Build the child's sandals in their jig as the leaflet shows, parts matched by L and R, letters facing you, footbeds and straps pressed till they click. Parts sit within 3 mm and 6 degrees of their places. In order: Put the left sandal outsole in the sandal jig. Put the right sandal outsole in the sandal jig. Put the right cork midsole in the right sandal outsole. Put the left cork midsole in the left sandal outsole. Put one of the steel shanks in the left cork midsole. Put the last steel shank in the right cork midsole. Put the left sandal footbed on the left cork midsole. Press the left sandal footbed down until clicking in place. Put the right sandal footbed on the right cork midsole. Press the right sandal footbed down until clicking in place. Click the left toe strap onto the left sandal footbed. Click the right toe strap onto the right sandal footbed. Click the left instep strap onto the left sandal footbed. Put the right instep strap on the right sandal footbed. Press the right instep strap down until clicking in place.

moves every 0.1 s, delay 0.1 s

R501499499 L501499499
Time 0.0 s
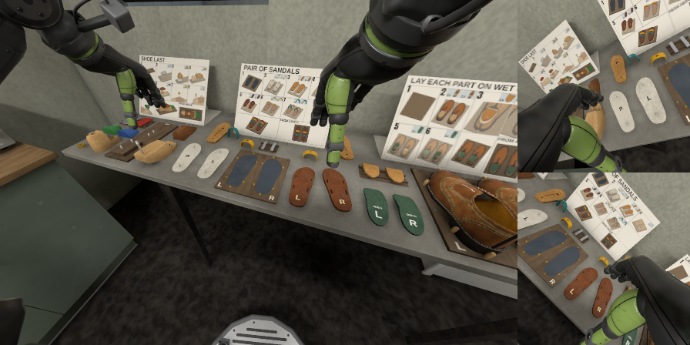C543 R526536310499600499508501600096t515488623i521606624m504606625r487607622l472604602e599503270 L435542349500600499492499400096t515512623i521394624m504394625r487393622l472396602e384537285 E504542

R501497499 L501496499
R501490499e500491500 L501490499e500491500
R501481498e500482500 L501481498e500482500
R501475498e500478500 L501475498e500477500
R501475499e499478500 L501474499e501478501
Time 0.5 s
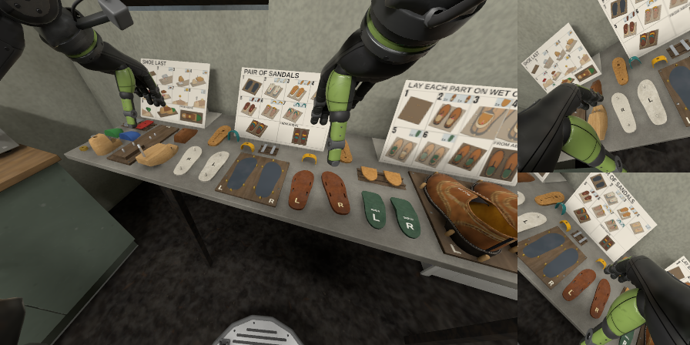C543 R526535310499600499508501600096t515488623i521606624m504606625r487607622l472604602e599504270 L435542349500600499492499400096t515512623i521394624m504394625r487393622l472396602e384538285 E504542

R501476499e499478500 L501475499e501478501
R501478499e500479500 L501477499e500479500
R501480498e500480500 L501479499e500480500
R501485498e501482501 L501485498e498483499
Re502489501 L501492498e498490498
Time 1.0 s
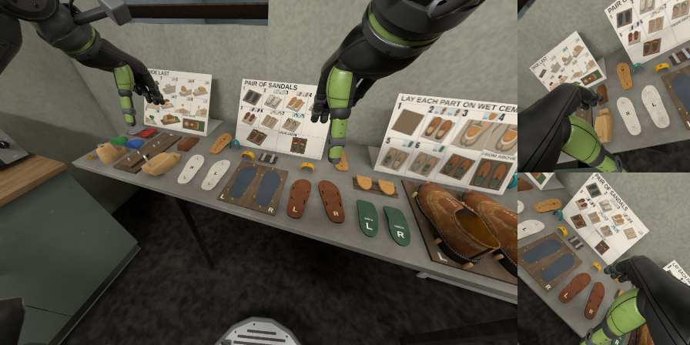C543 R526534310500600499508501600096t515488623i521606624m504606625r487607622l472604602e598503270 L435541349500600499492499400096t515512623i521394624m504394625r487393622l472396602e385537285 E504542

L501498499
hold
R501498499
hold
hold
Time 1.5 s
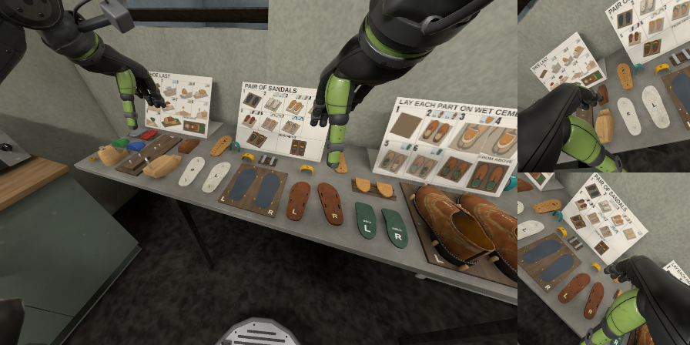C543 R526536310500600499508501600096t515488623i521606624m504606625r487607622l472604602e599503270 L435542349500600499492499400096t515512623i521394624m504394625r487393622l472396602e384537285 E504542

R500499498500499501500
R497502496498498502500
R494505494495497504500
R490508491493495507500e503505503
R486510488491493510500e505507503
R483510484489492512500e506510505
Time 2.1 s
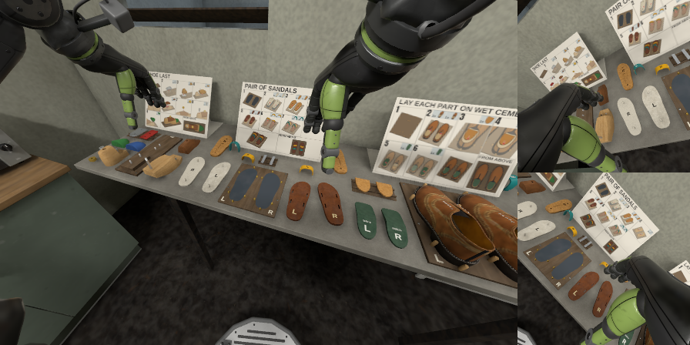C543 R523538308493599493503508600096t515488623i521606624m504606625r487607622l472604602e600504271 L435542349500600499492499400096t515512623i521394624m504394625r487393622l472396602e384537285 E504542

R480509481486491515500e507513507
R477507477484491518500e508515507
R474503474482491521500e508516507
R473498471480491524500e509519507
R473490470478492527500e511521507
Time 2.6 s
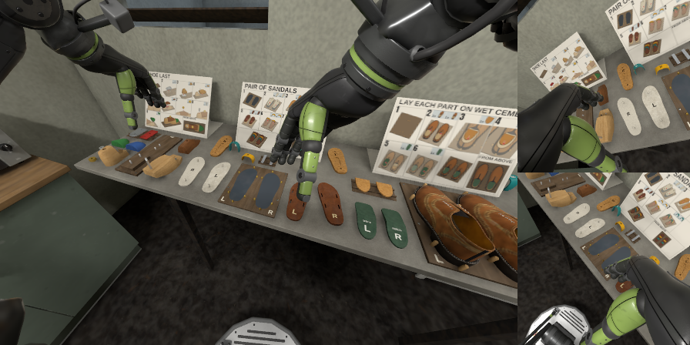C543 R509543296468587464481532593096t515488623i521606624m504606625r487607622l472604602e603511275 L434542349500600499492499400096t515512623i521394624m504394625r487393622l472396602e384537285 E504542

R475481471477494529500e511523507
R478472475475496532500e512525506
R482463482473499533500e512526505
R488456491471503534500e512527503
R495451504468507535500e513528501
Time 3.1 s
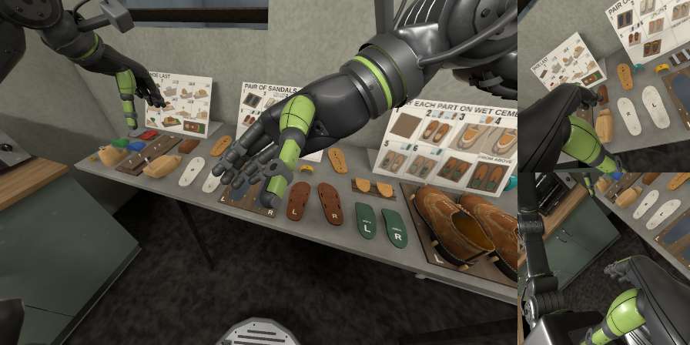C543 R494529281436535431449548571096t515488623i521606624m504606625r487607622l472604602e609523278 L435542349500600499492499400096t515512623i521394624m504394625r487393622l472396602e384537285 E504542

R503448519464512533500e512527500
R511449535459515530500e511524498
R519456549454516528500e510521496
R526466560451517525500e510520495
R533480569449518524500e509518494
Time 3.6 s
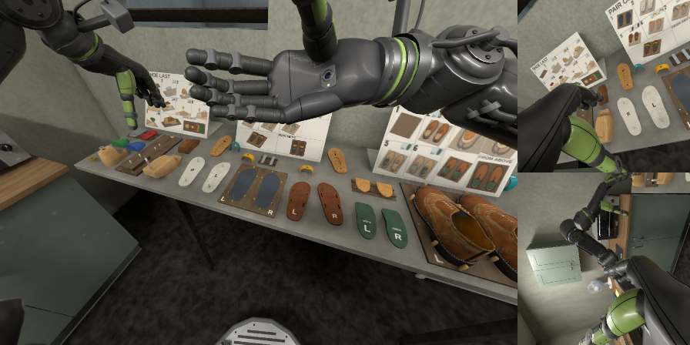C543 R497500297427447456432554549096t515488623i521606624m504606625r487607622l472604602e615536277 L434542349500600499492499400096t515512623i521394624m504394625r487393622l472396602e384537285 E504542

R538496573449518523500
R542514573448518520500
R545530568448517519500
R545546560448517518500e509516491
R545559551448517516500e507516492
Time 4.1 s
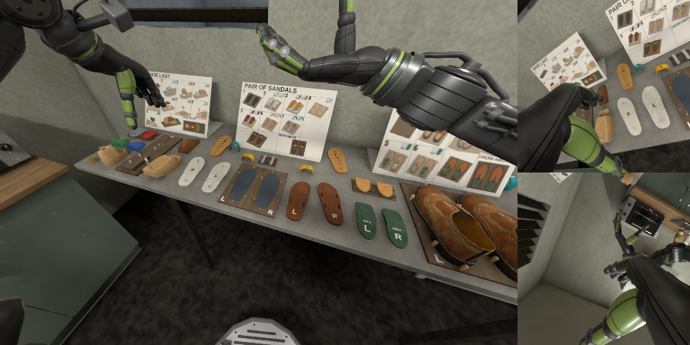C543 R519501339458423549419556518096t515488623i521606624m504606625r487607622l472604602e620545273 L434542348500600499492499400096t515512623i521394624m504394625r487393622l472396602e384537285 E504542

R548567541448517516500e509515489
R557572534447520519500e509513487
R567574526447523523500e509513485
R571573514448525526500e511511483
R566568500451525526500e510508481
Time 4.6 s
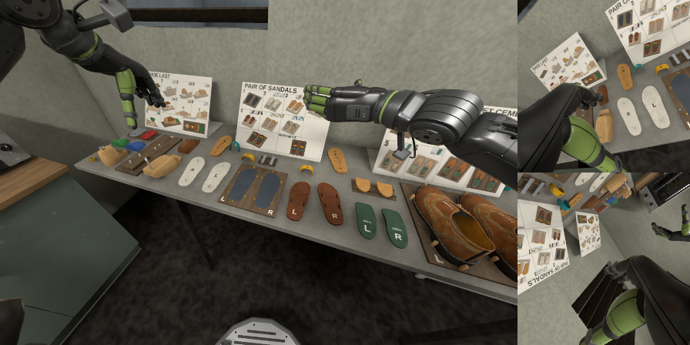C543 R551542363504498600405531505096t515488623i521606624m504606625r487607622l472604602e625553266 L435542348500600499492499400096t515512623i521394624m504394625r487393622l472396602e384537285 E504542

R557562487455524525500e508506483
R547554478459522523500e506507485
R539545472462520521500
R531536469466518520500
R523528469470516517500
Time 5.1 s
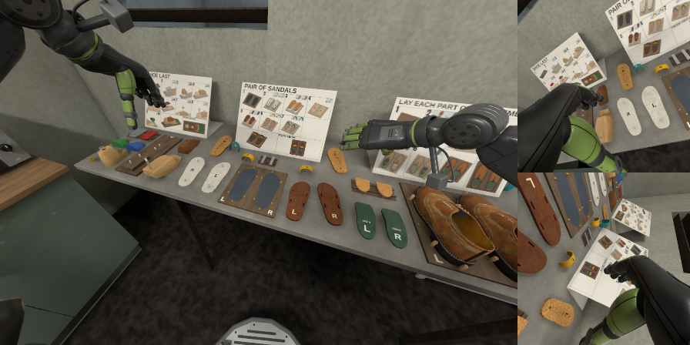C543 R582578353523578558407501535096t515488623i521606624m504606625r487607622l472604602e629557256 L434542348500600499492499400096t515512623i521394624m504394625r487393622l472396602e384537285 E504542

R518520470474514515500
R514514473478512513500
R511510477482510510500
R508507481485508508500
R505503486489506506500
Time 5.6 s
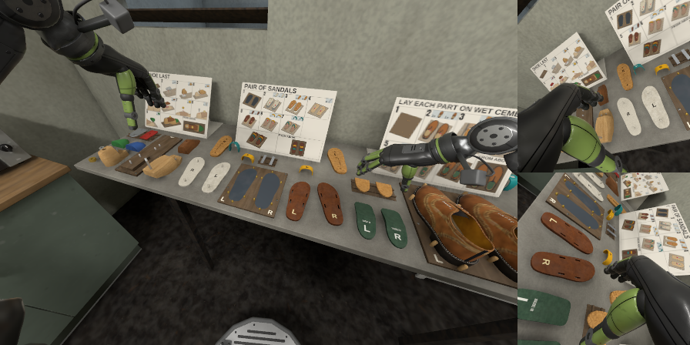C543 R591590336506599512419498559096t515488623i521606624m504606625r487607622l472604602e631557249 L434542349500600499492499400096t515512623i521394624m504394625r487393622l472396602e384537285 E504542

R503501491493503504500
R501500495
hold
hold
hold
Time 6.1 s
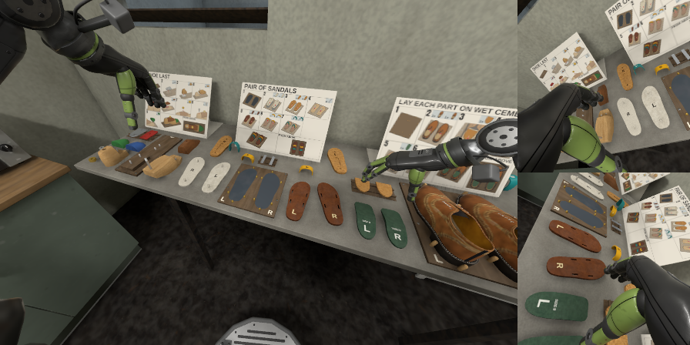C543 R592592331500600500423500564096t515488623i521606624m504606625r487607622l472604602e632557248 L434542349500600499492499400096t515512623i521394624m504394625r487393622l472396602e384537285 E504542

hold
R500499499500501500500
R499498499
R499498499500500500500
hold
R500498499
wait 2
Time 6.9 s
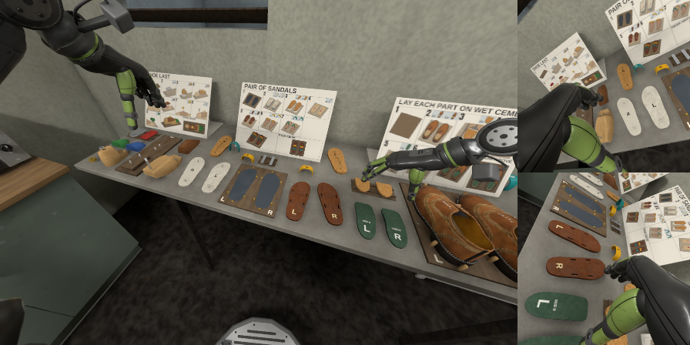C543 R592591331500600500423500564096t515488623i521606624m504606625r487607622l472604602e632557248 L434542349500600499492499400096t515512623i521394624m504394625r487393622l472396602e384537285 E504542

Lr500501500
Li501500500m501500500r500518501l500505503
Li502500500r500547490l503533506
Li502500500m502500500r502563461l507560489
Lr503544450l507557460
Lr502518458l502530455
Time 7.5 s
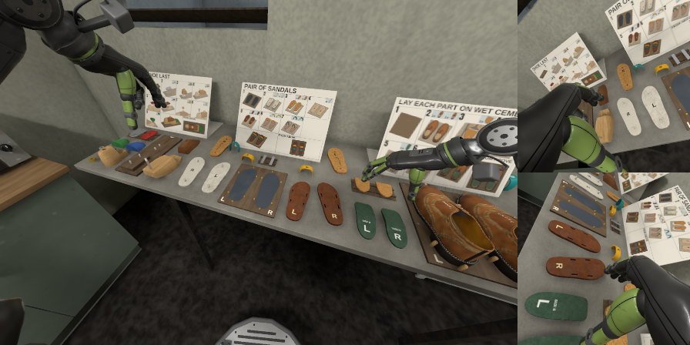C543 R592591331500600500423500564096t515488623i521606624m504606625r487607622l472604602e632557248 L434542349500600499492499400096t515512623i523395624m506394625r489453598l477445602e384537285 E504542

Ll501506469
Ll501500491
Lr500500497l501499496
Ll501500498 B505502503
B513505508
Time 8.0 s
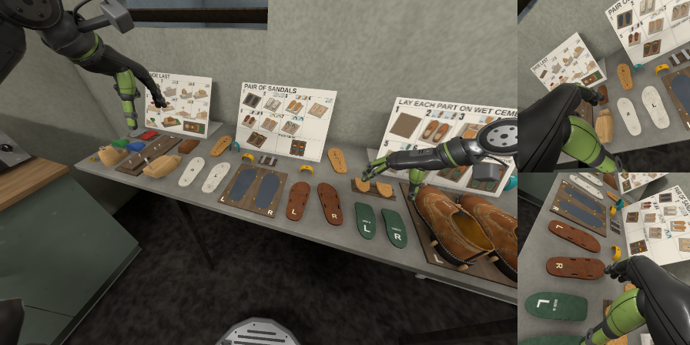C543 R592591332500600500423500564096t515488623i521606624m504606625r487607622l472604602e632557248 L434542349500600499492499400096t515512623i523394624m506394625r490460567l479461561e384537285 E504542

Ll500500499 B523510514
B533514520
B542518525
B547520529
B551522531
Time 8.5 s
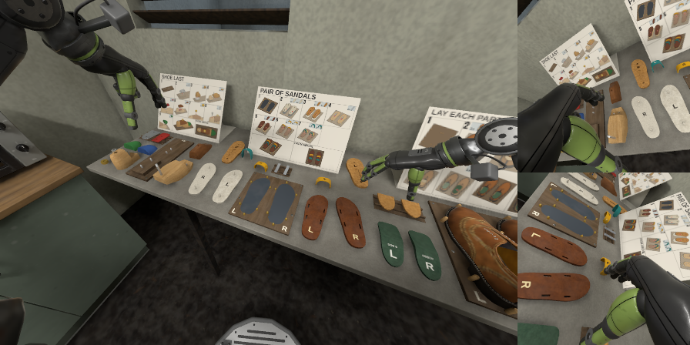C543 R592591332500600500423500564096t515488623i521606624m504606625r487607622l472604602e632558245 L434542349500600499492499400096t515512623i523394624m506394625r490460566l479461560e385537284 E504542

B553524533
B553524533
B552523532
B549521530
B544519527
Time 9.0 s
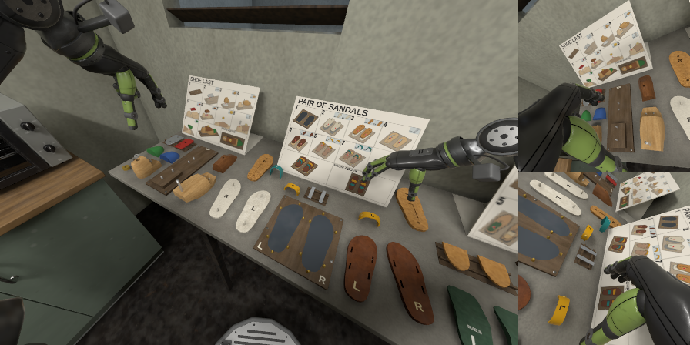C543 R592591331500600500423500564096t515488623i521606624m504606625r487607622l472604602e633557243 L434542348500600499492499400096t515512623i523394624m506394625r490460566l479461560e385537283 E504542

B537516523
B528512517
B519508512
B509503506
hold
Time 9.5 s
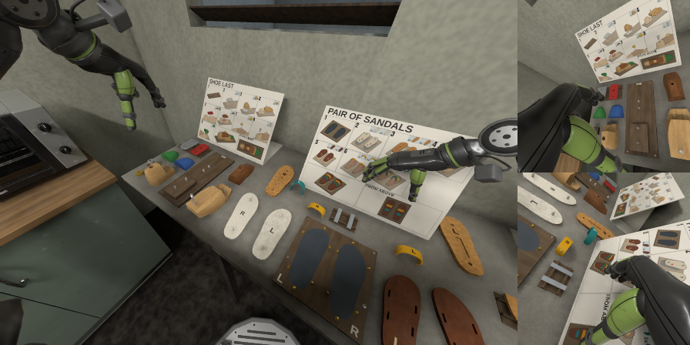C543 R592591330500600499423501564096t515488623i521606624m504606625r487607622l472604602e633557245 L434543347501600499492499400096t515512623i523394624m506394625r490460566l479461560e384537283 E504542

hold
hold
hold
hold
hold
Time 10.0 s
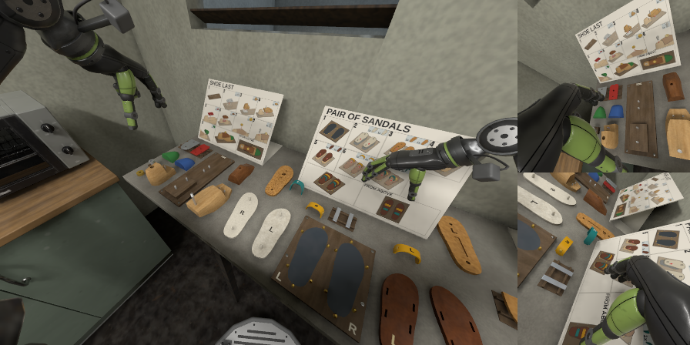C543 R592591332500600500423500564096t515488623i521606624m504606625r487607622l472604602e632557248 L434542349500600499492499400096t515512623i523394624m506394625r490460566l479461560e384537285 E504542

hold
hold
hold
L512504494500503500500t500498501i501503501m500502500
L524510490500507500500t500488501i501508501m500512500
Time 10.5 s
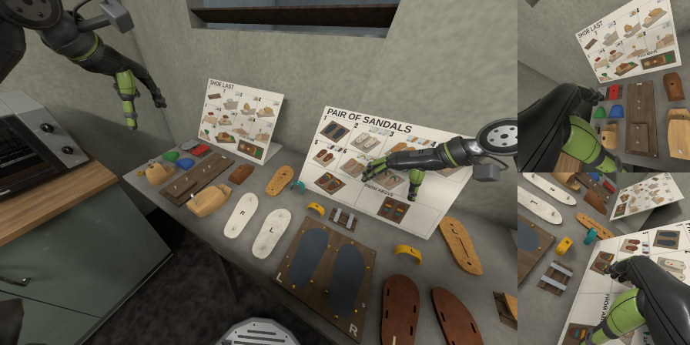C543 R592591331500600500423500564096t515488623i521606624m504606625r487607622l472604602e632557248 L435543348500600499492499400096t515512623i523395624m506394625r490460566l479461560e384537285 E504542

L534517486500514500500t500489501
L541521484500522500500t500494500i500505500m500505500
L543523483500527500500i499500500m500501500
L540523483500529499500t500493501i499504501m500504500r500500499l500500499
L537524483500530499500t500499500i500503500m500502500r500500499l501500500e504511507
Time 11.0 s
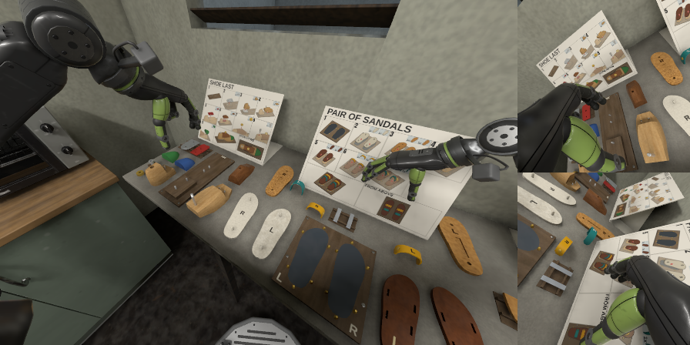C543 R592591332500600500423500564096t515488623i521606624m504606625r487607622l472604602e632557248 L456553341499600499456499410084t515502624i524402625m506404625r490460566l479461560e385541288 E504542

L536523485500530500500r500501500l501500500e506509509
L534522486500530500500r500500501e510512513
L532522486500530499500e511516514
L531523487500530499500e515515516
L531524487500530499500e516514516
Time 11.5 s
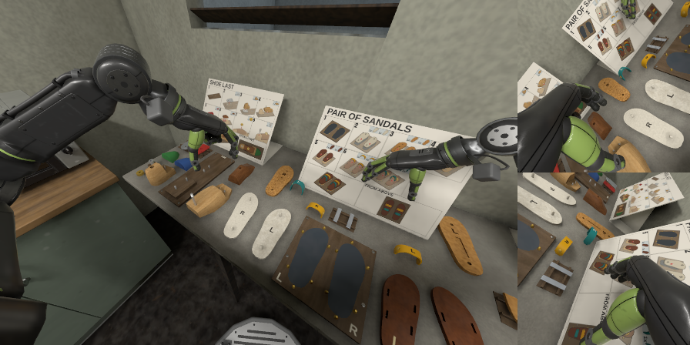C543 R592591332500600500423500564096t515488623i521606624m504606625r487607622l472604602e632557248 L475567333499600500414499449080t515501624i524406625m506406625r490460566l479461560e390548294 E504542

L531524487500530500500
L530525487500530500500
L530527487500530499500
L531529487500530499500
L531532487500529500500
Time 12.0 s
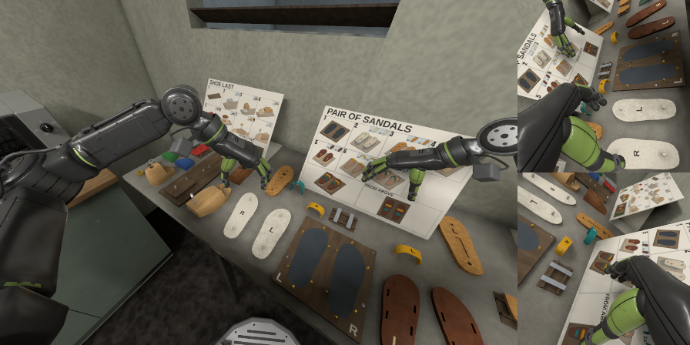C543 R592591331500600500423500564096t515488623i521606624m504606625r487607622l472604602e631557248 L493581327500600499400500505080t515501624i524406625m506406625r490460566l479461560e401556304 E504542

L531536487501528500500
L528539488501526499500
L524540489500522500500
L517537492500514500500e520517504
L511531495
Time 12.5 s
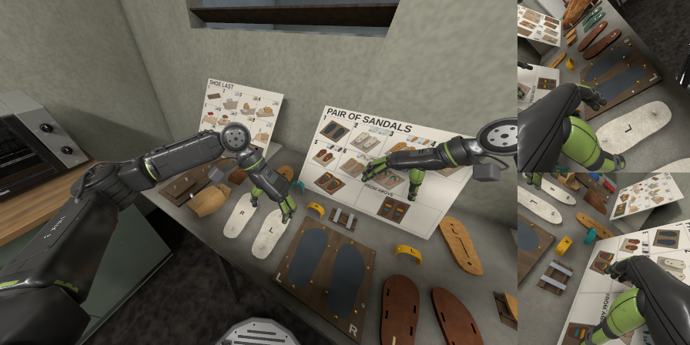C543 R592591331500600500423500564096t515488623i521606624m504606625r487607622l472604602e631557247 L509603320499600499414500550080t515501624i524406625m506406625r490460566l479461560e419569311 E504542

L505520497
L501510497
L499503499
hold
hold
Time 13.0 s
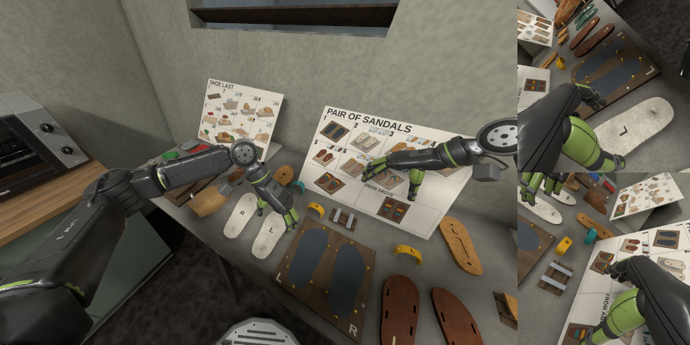C543 R592591331500600500423500564096t515488623i521606624m504606625r487607622l472604602e631557248 L511611320500600500414500552080t515501624i524406625m506406625r490460566l479461560e422573311 E504542

L499499499
hold
hold
L499498498
L498498498
L498498499
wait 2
L498509498
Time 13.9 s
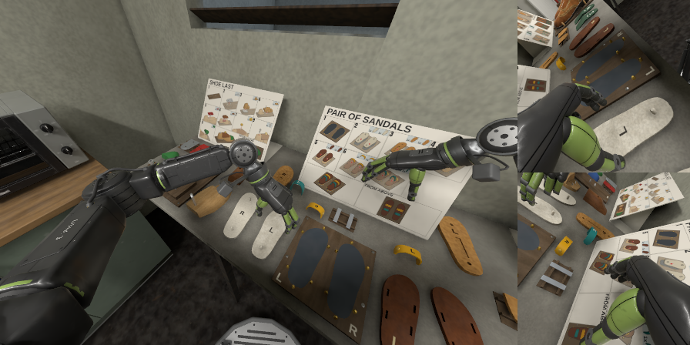C543 R592591331500600500423500564096t515488623i521606624m504606625r487607622l472604602e631557248 L511611319500600500414500551080t515501624i524406625m506406625r490460566l479461560e422573311 E504542

L497518497
L497520498
L498517499
L499512499
L499507499t500493500i500506500m500506500
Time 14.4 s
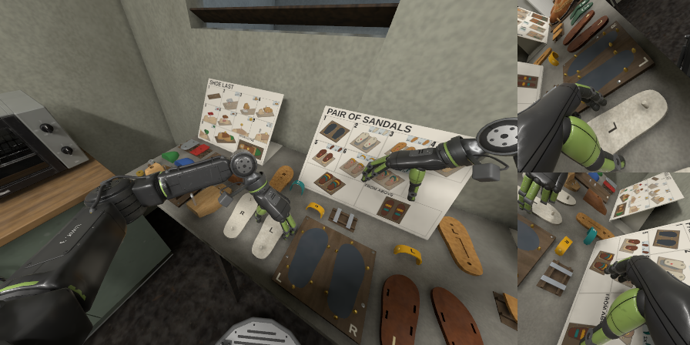C543 R592591331500600500423500564096t515488623i521606624m504606625r487607622l472604602e631557248 L510620319500600500414500551080t515501624i524406625m506406625r490460566l479461560e421578310 E504542

Lt500487500i500512500m500512500
L499499499t500487500i500512500m500512500
Lt500498500i500501500m500501500
Lt500495500i500499500m500500499r500500499l500500499
Lt500490500i500501500m500502499r500500497l500500498
Lt500489500i499504500m500505499l500500497
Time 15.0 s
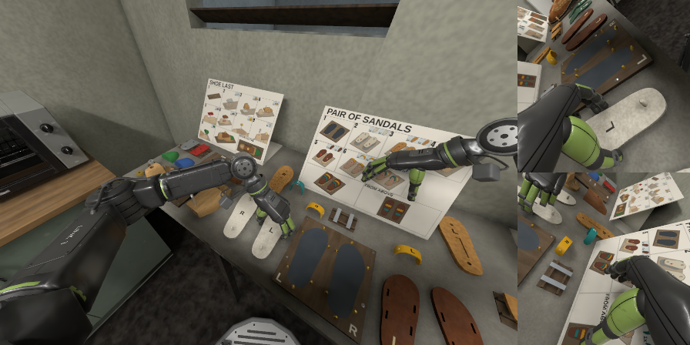C543 R592591331500600500423500564096t515488623i521606624m504606625r487607622l472604602e631557248 L510621319500600500414500551064t515492624i524414625m506412625r490460566l479461559e421579309 E504542

L499498499r500500497
L499493499t500489500i499507500m500508500r500500497l501499497
L502486497i500507500r500500497
L514477489500501500500t500489499m500508499r500500497l501499498
L527472479500502500500r500500497l500500498e523485511
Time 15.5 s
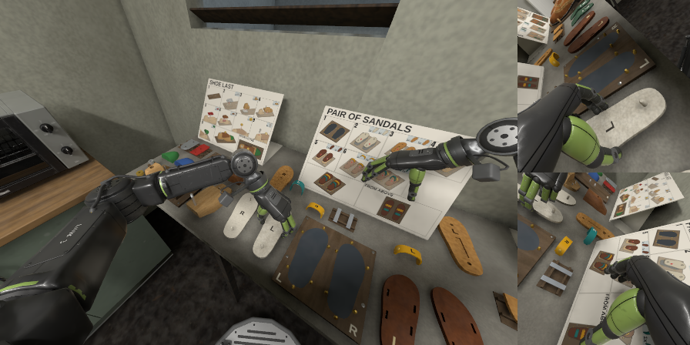C543 R592591331500600500423500564096t515488623i521606624m504606625r487607622l472604602e631557247 L511617318500600500414500552059t515490625i523416626m506415625r490460561l479460555e422577310 E504542

L537479472500504500500
L540491469500504500500m500505500r500499497l500500498
L536499472500503499500
L527504479500502499500
L515506487t501488499i500507500m500508499r499499499l500499499
